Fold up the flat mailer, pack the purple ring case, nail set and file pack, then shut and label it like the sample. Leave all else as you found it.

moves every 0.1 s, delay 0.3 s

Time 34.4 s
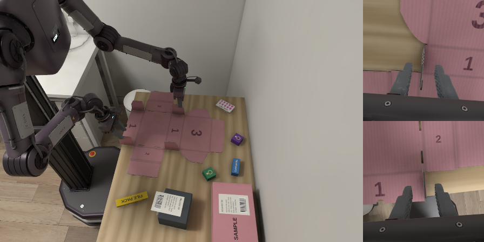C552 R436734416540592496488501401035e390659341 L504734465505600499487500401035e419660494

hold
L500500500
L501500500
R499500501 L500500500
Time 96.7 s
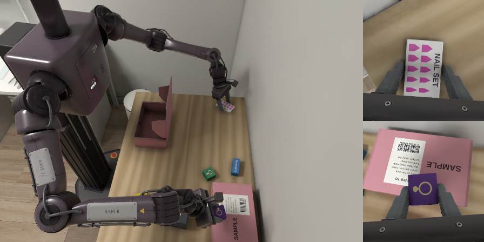C552 R535722323558581511518500402042e420669308 L562753477528593478437500422062e471676515

L499499500500500500493
L499499500500500500504
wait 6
L498492500
L498484500
L499480501
L499482501
L499489500
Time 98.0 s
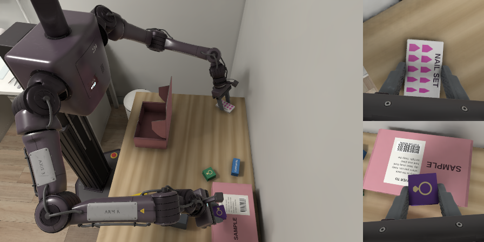C552 R535722323558581511518500402042e420669308 L562752477528593478437500422055e471676515

hold
L499498500
hold
hold
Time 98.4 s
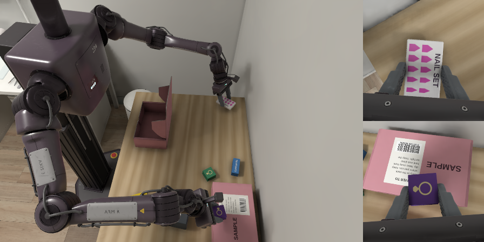C552 R535722323558581511518500402042e420669308 L562746477528593478437500422055e471675517

hold
R499497501 L499498500
R499492500e503494502 L499493500e502493497
R499485500e503486502 L499485500e502485498
R498479500e503481501 L498478500e502480498
R498474501e504479501 L498473501e502479498
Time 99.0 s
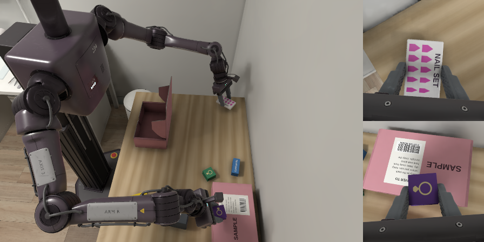C552 R535722324558581511518500402042e420669308 L562745477528593478437500422055e471674517

R499474500e504479501 L499474501e503478498
R499478500e504481502 L499479500e503479497
R499481500e503481502 L499481500e502480497
R499481501e503481502 L499481500e502480497
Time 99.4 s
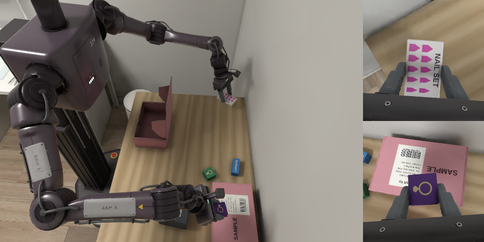C552 R535713324558581511518500402042e420661307 L562736477528593478437500422055e471667517

R499479500e503481501 L499479500e502480497
R498479500e503481502 L498480500e502480497
R498479500e503480502 L498479501e502479497
R499479501e504480502 L499478501e502478497
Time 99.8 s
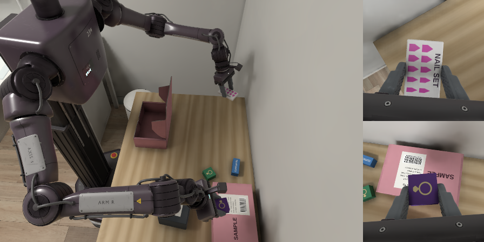C552 R535704323558581511518500402042e420652307 L562727477528593478437500422055e472658517

R499482501e504481502 L499481500e503479496
R499488501e503485502 L499489500e502484496
hold
hold
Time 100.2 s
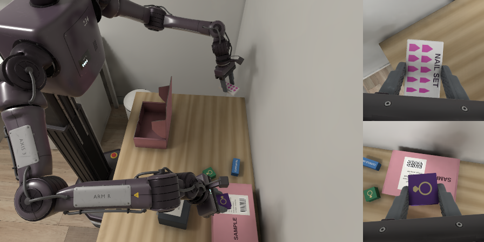C552 R535696323558581511518500402042e420643307 L562719477528593478437500422055e471648517

L498498500
hold
hold
B498500502
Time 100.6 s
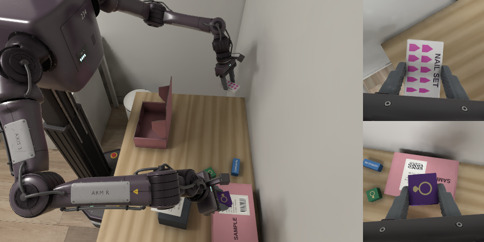C552 R535692324558581511518500402042e420639308 L562716477528593478437500422055e471645517

L499499500 B488502511
B473505524
B460507535
B453508541
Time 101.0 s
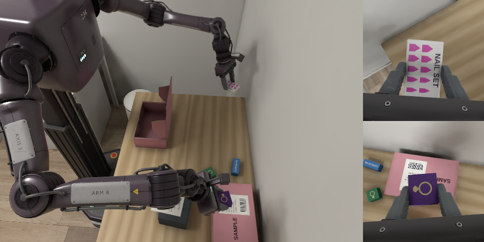C552 R535692324558581511518500402042e420639308 L562715478528593478438500422055e471645517

B454508540
B465507531
B481504517
hold
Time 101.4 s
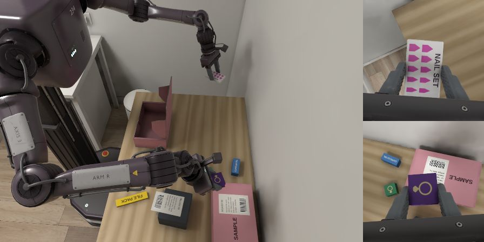C552 R531693340556581516526501404042e416638316 L546716495530594481444500417055e446645531

R507506494
hold
hold
hold
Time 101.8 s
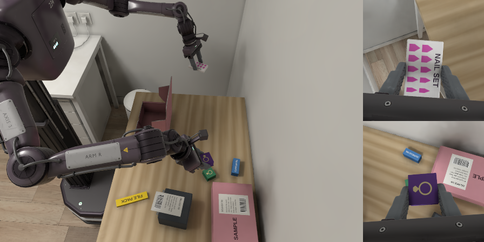C552 R524691357556581520534500406042e414639323 L526715513532593482451500413055e432644536

hold
hold
hold
hold
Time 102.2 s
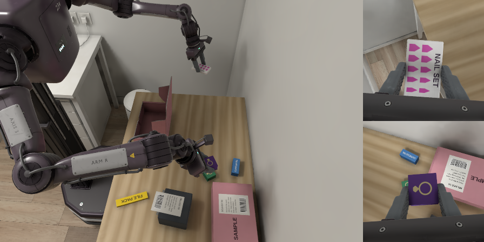C552 R526692355555581520534500406042e414638321 L528715511531593483451500413055e432645537

hold
R478504509500502500500
R457510519500504500500 L496498501
R451512523500505499500
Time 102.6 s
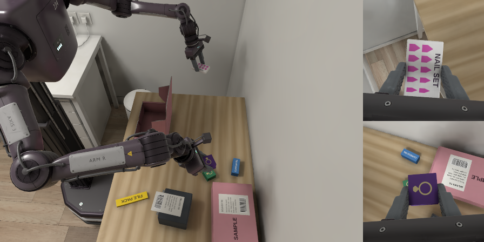C552 R525692356555581520534500406042e414639322 L528716512531593483451500413055e432644537

R452513522500505499500
R454514521500505500500
R456514521500505500500
R455514521500505500500
